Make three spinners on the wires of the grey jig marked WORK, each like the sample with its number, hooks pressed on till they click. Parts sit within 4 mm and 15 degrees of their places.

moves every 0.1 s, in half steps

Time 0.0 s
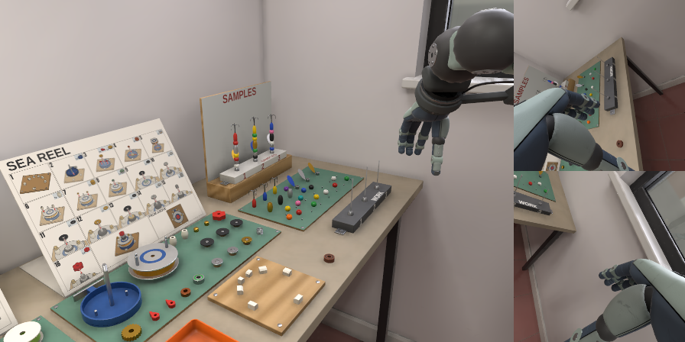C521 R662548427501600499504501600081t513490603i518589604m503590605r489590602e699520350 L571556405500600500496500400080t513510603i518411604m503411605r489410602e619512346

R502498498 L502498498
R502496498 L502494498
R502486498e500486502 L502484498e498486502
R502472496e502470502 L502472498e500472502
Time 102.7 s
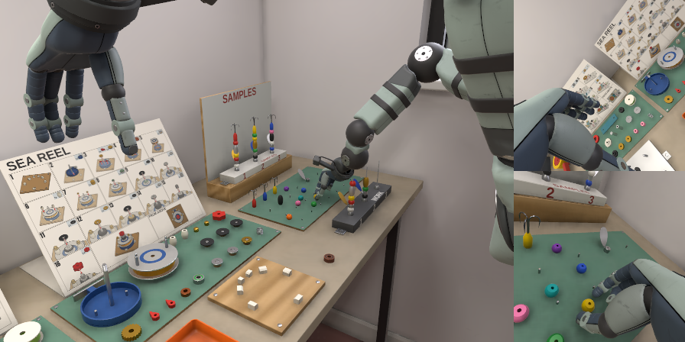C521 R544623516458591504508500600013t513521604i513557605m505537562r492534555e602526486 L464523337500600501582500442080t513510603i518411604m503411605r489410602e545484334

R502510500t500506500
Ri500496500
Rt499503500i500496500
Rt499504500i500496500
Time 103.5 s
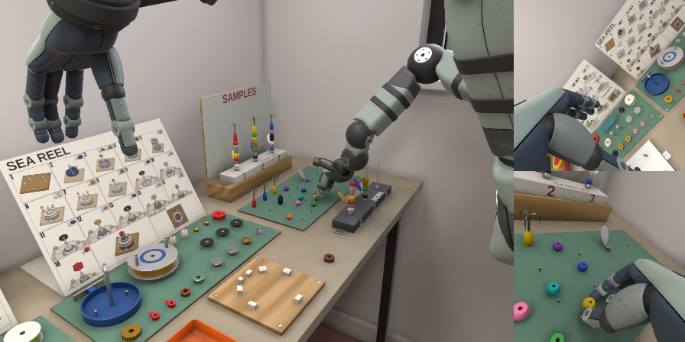C521 R544624516458591503508500600005t513526605i513551605m505537562r492534555e602527486 L464523337500600501582500442080t513510603i518411604m503411605r489410602e545484334

R504500500i501494498
R508486498t500509498i501494499e508494504
R514468495t500507498i501495499m500500497r500500498e518480505
R531452488t501505499i501496499r500500498
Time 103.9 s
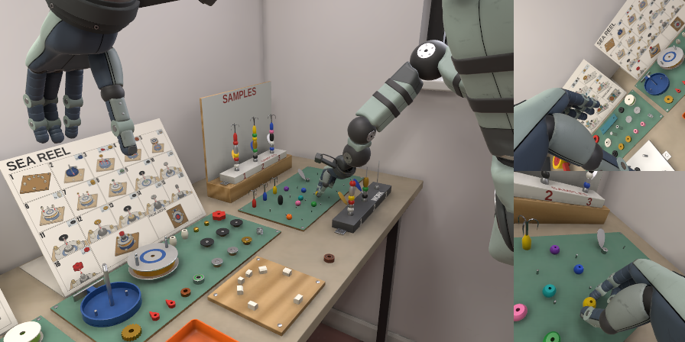C521 R545620515458591503508500600004t512528604i513551605m505537558r492534552e604525487 L463523337500600501582500442080t513510603i518411604m503411605r489410602e545484334

R549440479
R563430473
R572424468t501504499i500495499
R576422466
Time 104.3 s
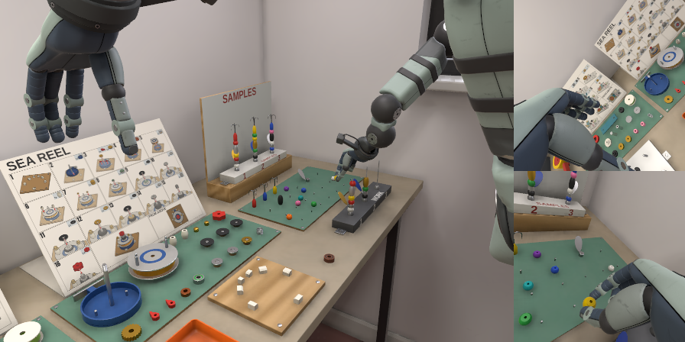C521 R559604509458590504508500600004t513527604i513552605m505537557r492534551e616512487 L464523337500600501582500442080t513510603i518411604m503411605r489410602e545484334

R574424468t501505499
R567432472i501494498r500501499
R559442475t502506499i501493498m500500499
R547458480t502507498m500501498
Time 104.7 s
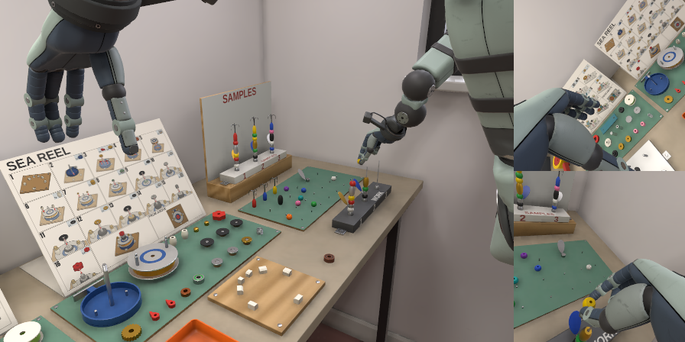C521 R573591503457590504508500600004t513527604i513551605m505537557r492535550e632501484 L464523337500600501582500442080t513510603i518411604m503411605r489410602e545484334

R535474484r500500499
R520498491t501506498e512502503
R508514498t500504499i500496499
R502514500m500499501r500500501
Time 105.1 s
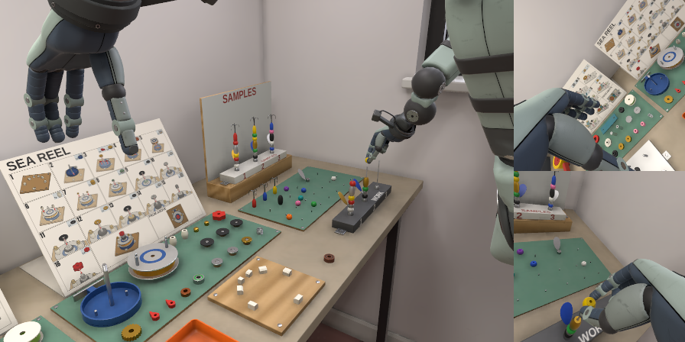C521 R576591501458591504508500600005t513527604i513551606m505538555r492535549e636500484 L464523337500600501582500442080t513510603i518411604m503411605r489410602e545484334

R500506500
Rm500499502
hold
hold
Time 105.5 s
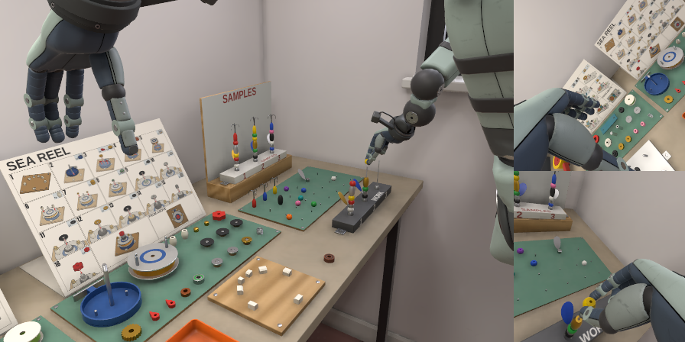C521 R576591501458591504508500600004t513527604i513551606m505536557r492535550e635500484 L464523337500600501582500442080t513510603i518411604m503411605r489410602e545484334

R502502500
R502506500
R502508500
R502508498
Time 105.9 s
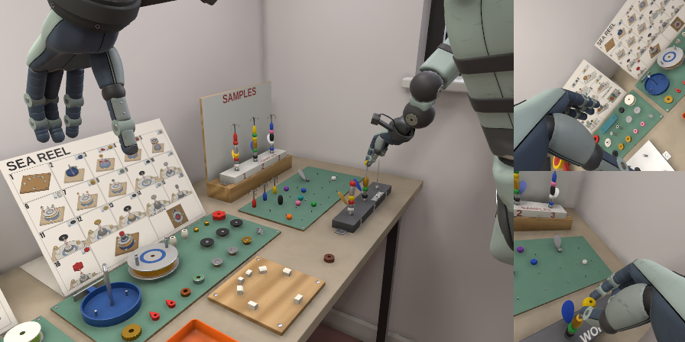C521 R576593501458591504508500600004t513527604i513551606m505536557r492535550e635500485 L464523337500600501582500442080t513510603i518411604m503411605r489410602e545484335

R502508498
R502510500
R502512500
R502514500
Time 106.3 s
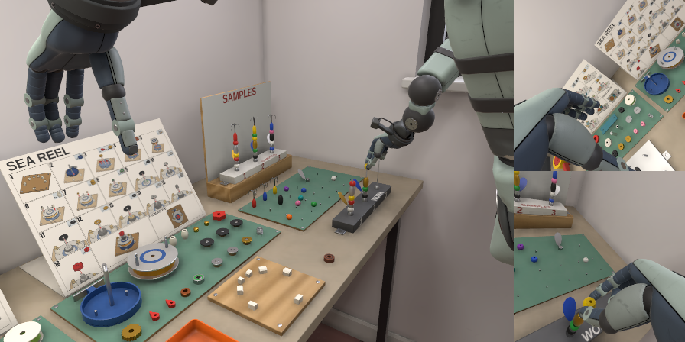C521 R576595501458591504508500600004t513527604i513551606m505536557r492535550e633502485 L464523337500600501582500442080t513510603i518411604m503411605r489410602e545484335

R502520500
R502526500
R502524500
R502516500
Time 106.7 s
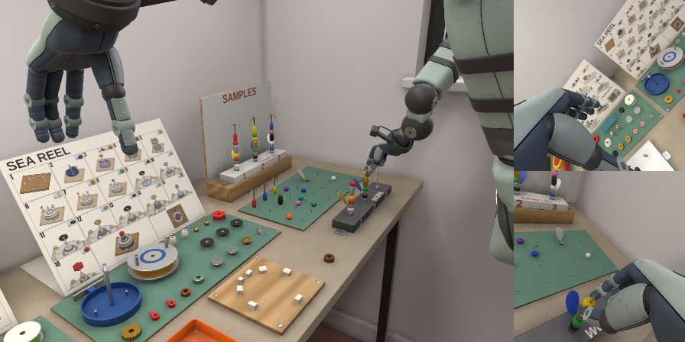C521 R576600501458591503508500600004t513527604i513551606m505536557r492535550e629504487 L464523337500600501582500442080t513510603i518411604m503411605r489410602e545484335

R504508500
hold
hold
hold
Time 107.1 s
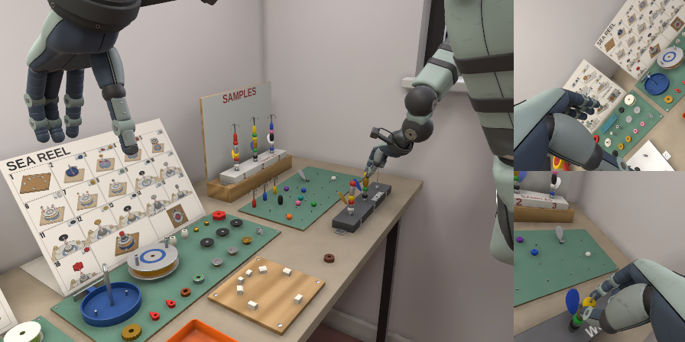C521 R576601501458591504508500600004t513527604i513551606m505536557r492535550e629505487 L464523337500600501582500442080t513510603i518411604m503411605r489410602e545484334

R502502500t501503500
Rt500501500i500499500
R502502500t500499500i500501500
R500498500
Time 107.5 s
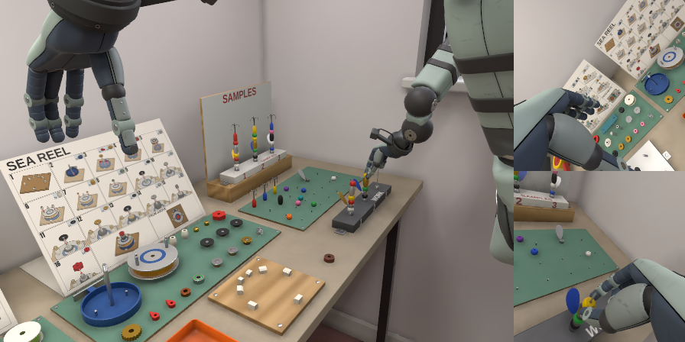C521 R576601501458591504508500600006t513526605i513552606m505536557r492535550e628505487 L464523337500600501582500442080t513510603i518411604m503411605r489410602e545484334

R500486498i500501500
R494476498500498500500t500499500i500501500
R476474501500494500500t500497500i499503500
R454482504500490500500t500495500i500506500m500500501r500499502
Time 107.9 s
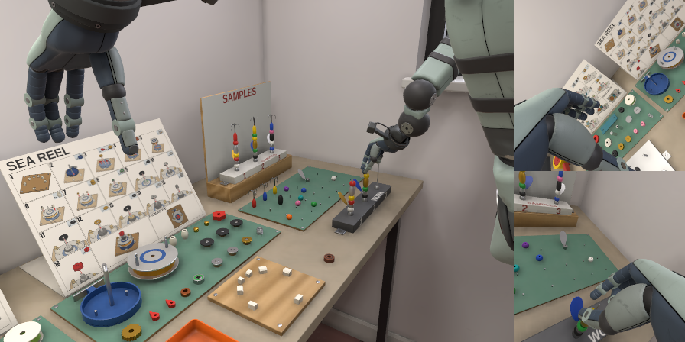C521 R572597501458591502505500600009t513524605i513554606m505537557r492535550e630503486 L464523337500600501582500442080t513510603i518411604m503411605r489410602e545484334

R430502508500482500500m500499503r500499503
R416524508500478500500r500499504
R412544509500474500500m500499503
R416556506500472502500m500500502r500500502
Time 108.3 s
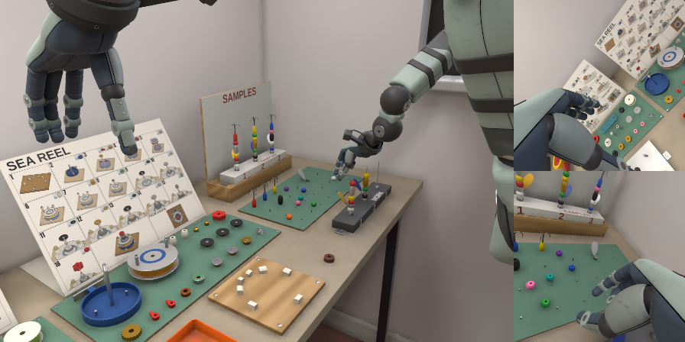C521 R554604503459591495488500599014t513521605i513559606m505535561r492534554e622509488 L463523337500600501582500442080t513510603i518411604m503411605r489410602e545484335

R426564506500474502500
R438566505500478502500m500501501r500500501
R454564504500486502500m500501501e465558512
R472556503500492500500
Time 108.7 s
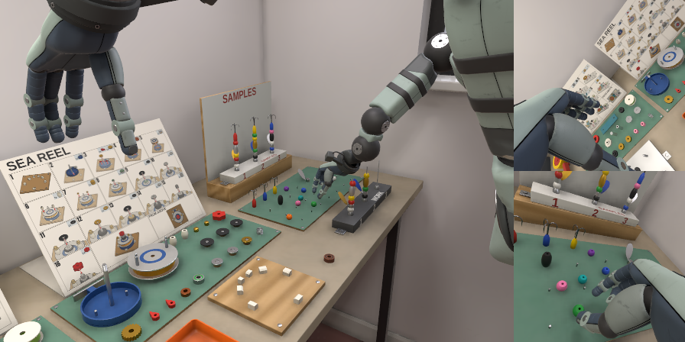C521 R541618504459591489475500597014t513521605i513559606m505536562r492534555e613521490 L464523337500600501582500442080t513510603i518411604m503411605r489410602e545484334

R488542501
R500528500
R504514500500500502500
hold
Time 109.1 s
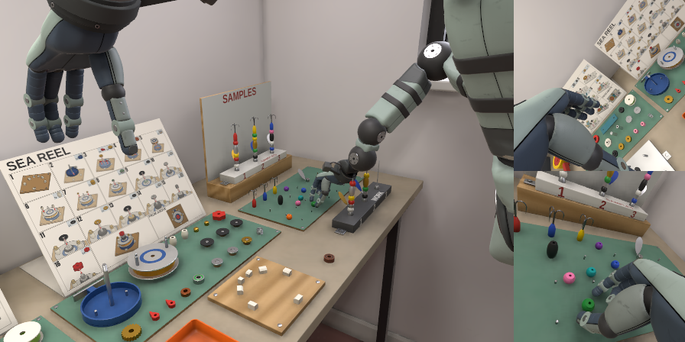C521 R540623504459591489474500596014t513521605i513559606m505536562r492534555e610526491 L464523337500600501582500442080t513510603i518411604m503411605r489410602e545484334

hold
hold
R502504500t500504500i500495500
R502510500t500505500i500493500
hold
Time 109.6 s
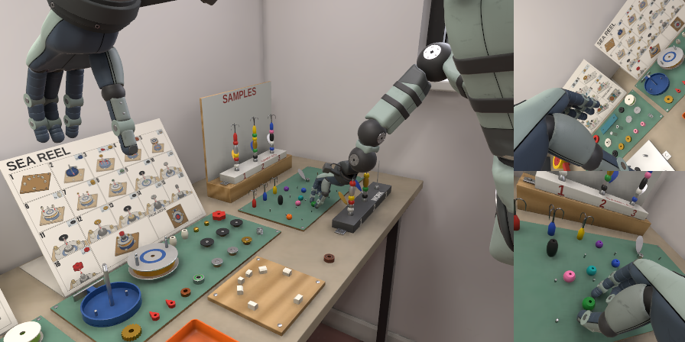C521 R540624504459591489474500596011t513523605i513556606m505536562r492534555e609526491 L464523337500600501582500442080t513510603i518411604m503411605r489410602e545484334

Rt499504500i500493500
Rt499505500i500493500
Rt499505500i501493500
Rt500502499i501496499
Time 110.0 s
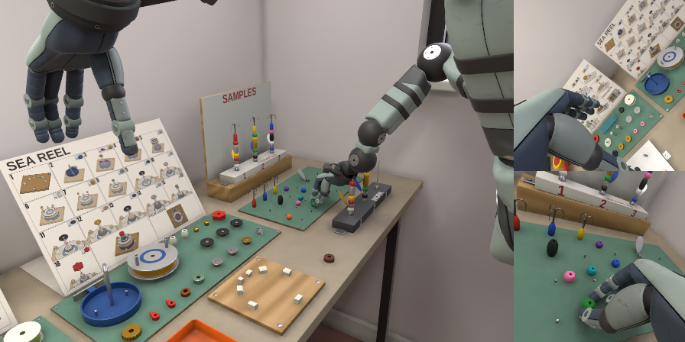C521 R540624504459591489474500596006t513525605i513550607m505536562r492534555e609526491 L464523337500600501582500442080t513510603i518411604m503411605r489410602e545484334

R502504500t500506498i501492497m500500499r500500499
Rt500508497i501491496m500500497r500500497
R502500498t500510497i501491497
R506486500m500500497
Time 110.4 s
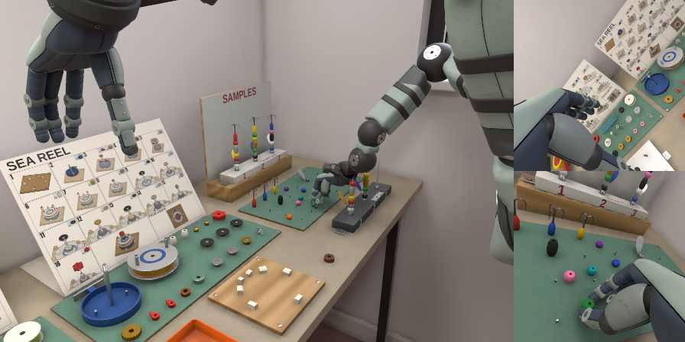C521 R540624504459591489474500596005t514525605i513548606m505537560r492534553e609527491 L464523337500600501582500442080t513510603i518411604m503411605r489410602e545484334

R514470499500502500500t500508498i501493498m500500497r500500498
R536452496500508500500t500506499i501494499r500500498
R556440493500514500500i501494498m500500498
R570430494500522500500r500501499
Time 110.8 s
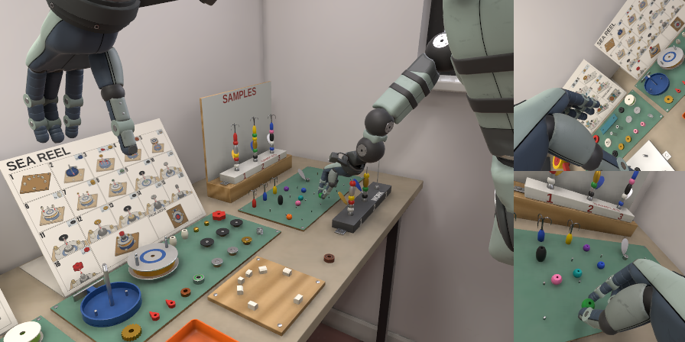C521 R547615503459591491479500598005t513525605i513549606m505537557r492534551e616519491 L464523337500600501582500442080t513510603i518411604m503411605r489410602e545484334

R578424494500526500500
R582420492500528500500t500508498
R582422492500528500500t500509498i501493498
R576432494500524500500m500500499r500500499
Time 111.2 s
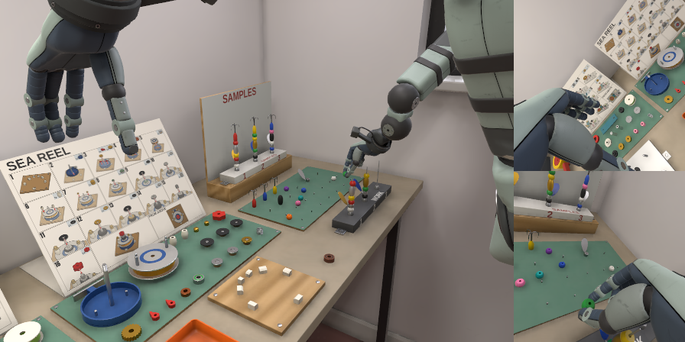C521 R563598502457590499499500600005t513525605i513549606m505537557r492535550e627506487 L464523337500600501582500442080t513510603i518411604m503411605r489410602e545484334

R566442495500518500500t501510497i501491497
R554458497500512498500m500501498r500501498
R540474498t501509498
R522498499t501507498i501492497
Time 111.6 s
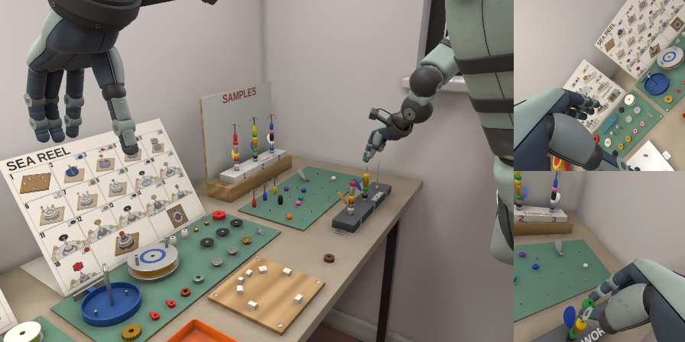C521 R575589501458591504508500600005t513526605i513549606m505538555r492536549e637499484 L464523337500600501582500442080t513510603i518411604m503411605r489410602e545484334

R508516500t501505499i501494498
R502514500m500499501r500499501
Rt500506499m500499502r500499502
Rt500507498
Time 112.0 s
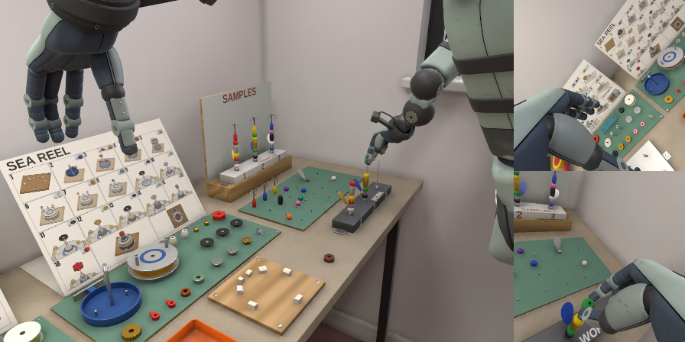C521 R576591501458591503508500600005t514525605i513549606m505537556r492535549e636500485 L463523337500600501582500442080t513510603i518411604m503411605r489410602e545484334

hold
R504500500
R502504502
R502508502
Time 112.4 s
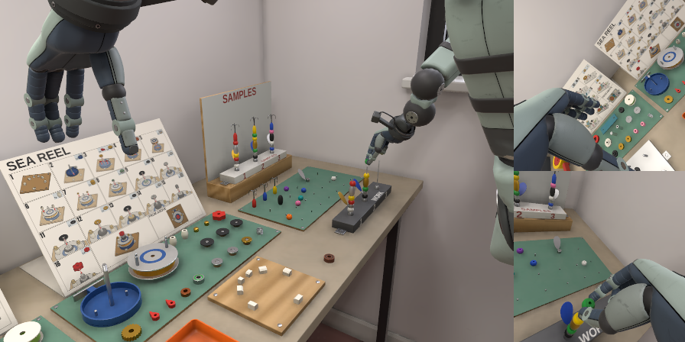C521 R576591501458591503508500600005t514526605i513549606m505537557r492535550e636501485 L464523337500600501582500442080t513510603i518411604m503411605r489410602e545484334

R502510502e497512510
R502508500
R502508500
R502508500
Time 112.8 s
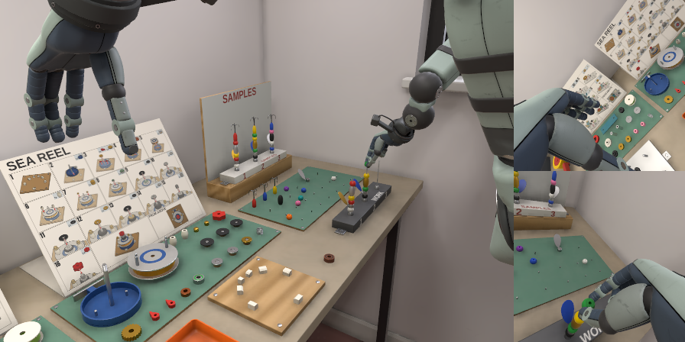C521 R576593501458591503508500600005t514526605i513549606m505537557r492535550e635502486 L464523337500600501582500442080t513510603i518411604m503411605r489410602e545484335

R502512500
R502516500
R502516500
R502516500
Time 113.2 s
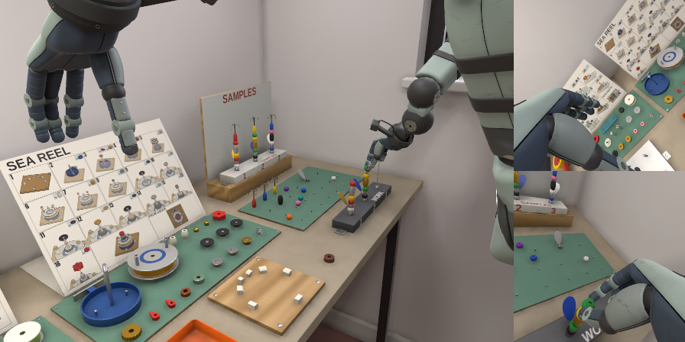C521 R576597502458591503508500600005t514526605i513549606m505537557r492535550e633504487 L464523337500600501582500442080t513510603i518411604m503411605r489410602e545484335

hold
hold
hold
R504502500t500505499i500496499
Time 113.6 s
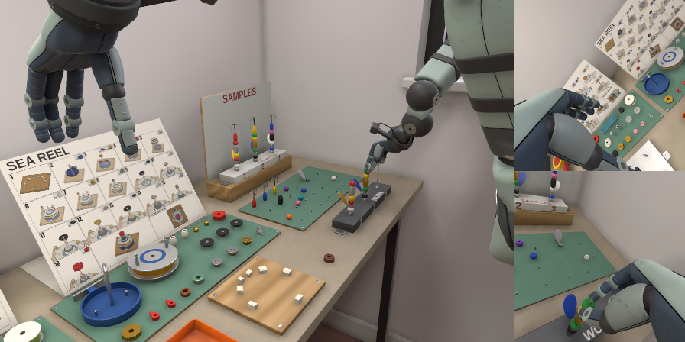C521 R576598502458591503508500600005t513526605i513549606m505537557r492535550e632505487 L464523337500600501582500442080t513510603i518411604m503411605r489410602e545484335

Rt500502500i500498500
R502502500t500499500i500501500
R502498500
R500488500t500499500
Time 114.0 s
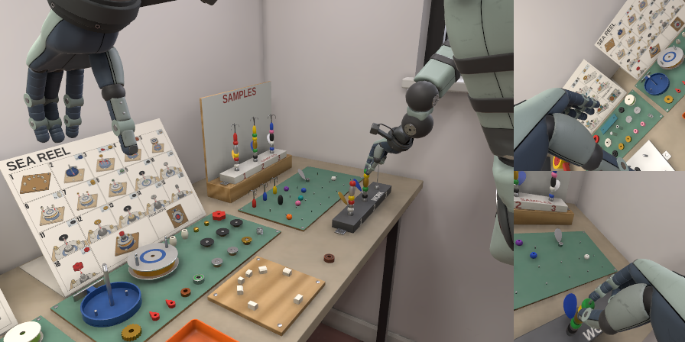C521 R576598502458591503508500600007t513524605i513550606m505537557r492535550e632505488 L464523337500600501582500442080t513510603i518411604m503411605r489410602e545484334

R494476504t500499500i500501500
R479474515t500497500i499503500
R459482528t500494500i499509500m500500502r500500502
R438500541t500495500r500499503
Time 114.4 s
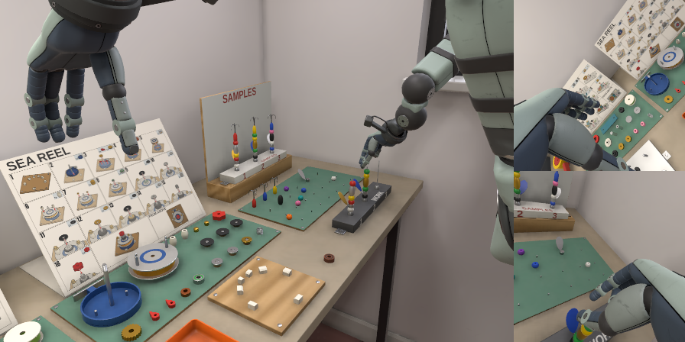C521 R571594505458591503508500600011t513521605i513553606m505537557r492535551e632503487 L464523337500600501582500442080t513510603i518411604m503411605r489410602e545484334

R425518550t500498500r500499504
R423534552t499501499i500502499m500500502
R425544550r500500502
R426552548m500500502
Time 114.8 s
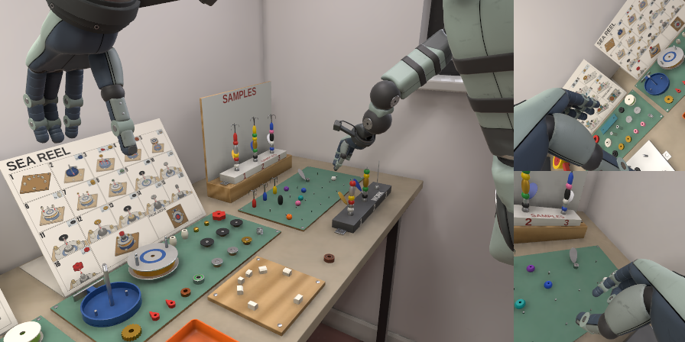C521 R554601516458591503508500600015t513520604i512558605m505537560r492534554e620511488 L463523337500600501582500442080t513510603i518411604m503411605r489410602e545484335

R430556546m500500502r500500501
R436562543500502502500
R444562539
R457556528m500500501
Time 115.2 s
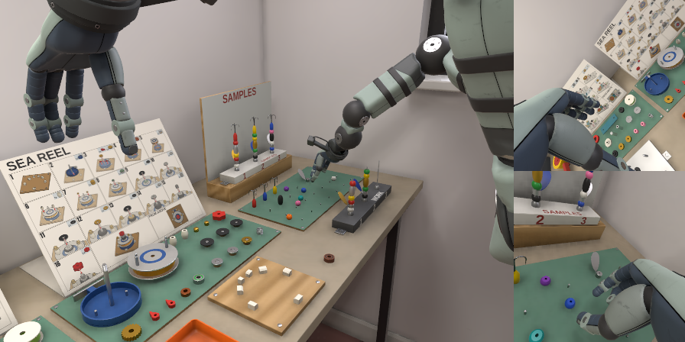C521 R540614526458591503509500600015t512520604i512559605m505537561r492534555e606524488 L464523337500600501582500442080t513510603i518411604m503411605r489410602e545484335

R471548520
R486536509
R498526502
R504514500
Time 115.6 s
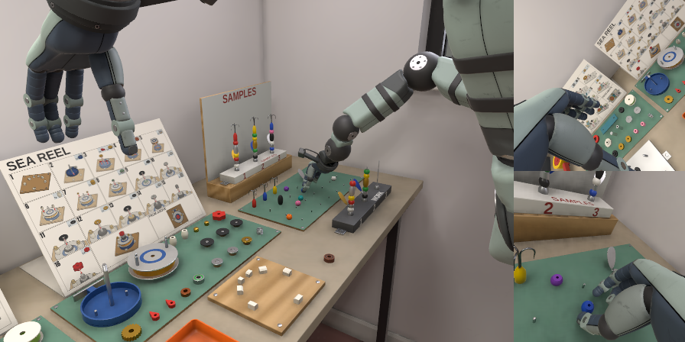C521 R535623528458591503509500600015t512520604i512559605m506537562r492534555e601531487 L464523337500600501582500442080t513510603i518411604m503411605r489410602e545483334

hold
hold
hold
R502504500t500502500i500498500
R502508500t500504500i500496500
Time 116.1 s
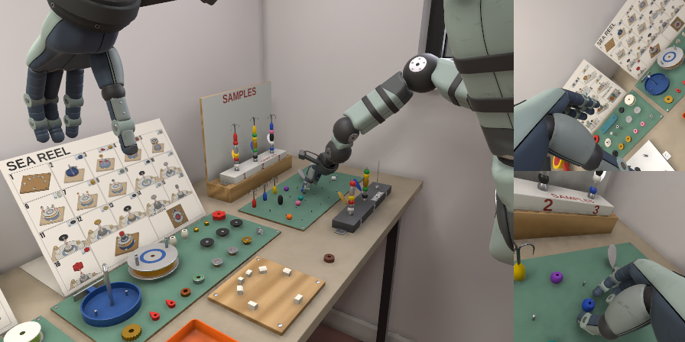C521 R535624528458591504509500600015t512520604i512559605m506537562r492534555e600532487 L464523337500600501582500442080t513510603i518411604m503411605r489410602e545484334

R502506500
Ri500496500
Rt500503500i500496500
Rt500503500
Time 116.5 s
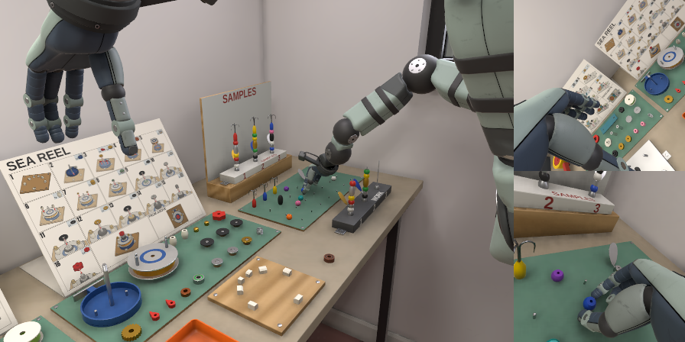C521 R535624528458591504509500600010t513523604i513554605m506537562r492534555e600533487 L464523337500600501582500442080t513510603i518411604m503411605r489410602e545484334

Rt500504500i501496500
R502502502t500504500i501496500
Rt499504500i500496500
R504500500t500502500i500499500
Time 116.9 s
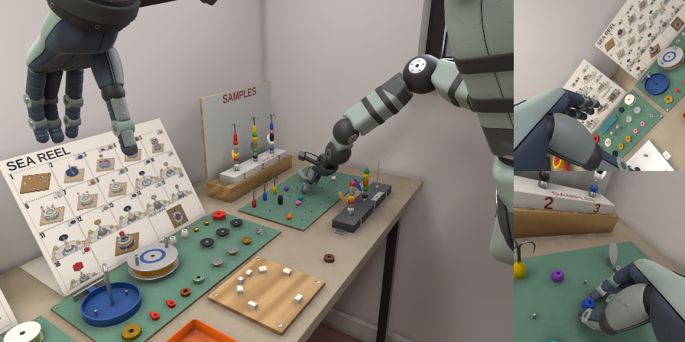C521 R535624528458591503509500600007t513525605i513551606m506537562r492534555e600533487 L464523337500600501582500442080t513510603i518411604m503411605r489410602e545484334

R506490500t500506498i501495498m500500499r500500499
R512476499t500507498i501494498m500500497r500500497
R532466496t500506498
R554460493t500505499i500496499m500500497e549464519
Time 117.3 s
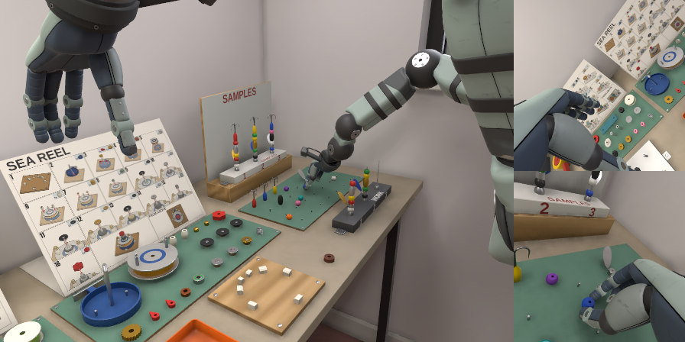C521 R538620528458591504509500600005t513526604i513550605m506537560r492534553e603528488 L463523337500600501582500442080t513510603i518411604m503411605r489410602e545484334

R572456492m500500497r500500498
R582450492i501495499r500501498
R588448489
R590448489
